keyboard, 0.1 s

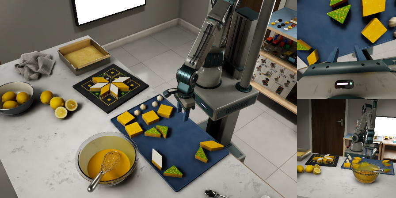R 161 929 927, -1 100 0, -37 0 93, 51. Base. Camera 1004, 0 67 74, 100 -1 0

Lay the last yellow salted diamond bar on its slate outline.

> d17 f1 s18 e1
